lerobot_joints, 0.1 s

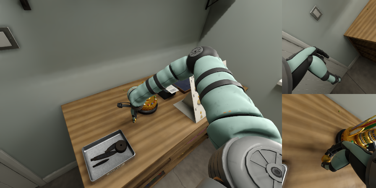R joints 98 63 -124 100 89 -54 118, 484 -296 44, -27 21 -94, 73 -59 -34, 20, tips 13 22 104, 20 55 105, 5 54 105. L joints 1 128 12 118 123 -50 42, 437 326 339, 0 0 -100, -99 17 0, 46, tips 13 1 104, 13 -80 105, 5 -37 62. Torso joints 276. Base. Head -35 35. Camera 114 -50 595, 61 -47 -63, -57 -82 5
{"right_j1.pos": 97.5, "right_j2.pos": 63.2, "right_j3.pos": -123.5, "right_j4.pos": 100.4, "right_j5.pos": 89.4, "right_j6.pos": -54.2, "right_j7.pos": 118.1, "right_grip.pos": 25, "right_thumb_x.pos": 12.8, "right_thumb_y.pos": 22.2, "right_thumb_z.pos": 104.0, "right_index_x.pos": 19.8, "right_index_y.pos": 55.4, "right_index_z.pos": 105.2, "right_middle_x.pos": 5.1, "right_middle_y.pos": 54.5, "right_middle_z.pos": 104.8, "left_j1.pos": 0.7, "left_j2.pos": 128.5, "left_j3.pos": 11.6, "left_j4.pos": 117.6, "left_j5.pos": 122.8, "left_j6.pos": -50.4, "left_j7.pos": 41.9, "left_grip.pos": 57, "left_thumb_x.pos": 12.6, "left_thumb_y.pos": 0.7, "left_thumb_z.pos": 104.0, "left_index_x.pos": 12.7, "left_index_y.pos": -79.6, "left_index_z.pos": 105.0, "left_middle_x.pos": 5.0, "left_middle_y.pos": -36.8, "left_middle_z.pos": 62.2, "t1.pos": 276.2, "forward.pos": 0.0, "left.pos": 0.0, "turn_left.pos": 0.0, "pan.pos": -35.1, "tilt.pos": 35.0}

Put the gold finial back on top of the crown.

{"right_j1.pos": 98.3, "right_j2.pos": 68.2, "right_j3.pos": -120.7, "right_j4.pos": 100.2, "right_j5.pos": 92.2, "right_j6.pos": -51.5, "right_j7.pos": 93.8, "right_grip.pos": 7, "right_thumb_x.pos": 14.8, "right_thumb_y.pos": 44.2, "right_thumb_z.pos": 96.5, "right_index_x.pos": 18.0, "right_index_y.pos": 42.9, "right_index_z.pos": 101.3, "right_middle_x.pos": 4.8, "right_middle_y.pos": 43.9, "right_middle_z.pos": 100.7, "left_j1.pos": 0.4, "left_j2.pos": 128.6, "left_j3.pos": 11.8, "left_j4.pos": 117.6, "left_j5.pos": 122.7, "left_j6.pos": -50.1, "left_j7.pos": 41.9, "left_grip.pos": 58, "left_thumb_x.pos": 12.5, "left_thumb_y.pos": 0.8, "left_thumb_z.pos": 104.0, "left_index_x.pos": 12.6, "left_index_y.pos": -79.7, "left_index_z.pos": 105.0, "left_middle_x.pos": 5.1, "left_middle_y.pos": -36.9, "left_middle_z.pos": 61.9, "t1.pos": 276.3, "forward.pos": 0.0, "left.pos": 0.1, "turn_left.pos": 0.0, "pan.pos": -35.0, "tilt.pos": 35.0}
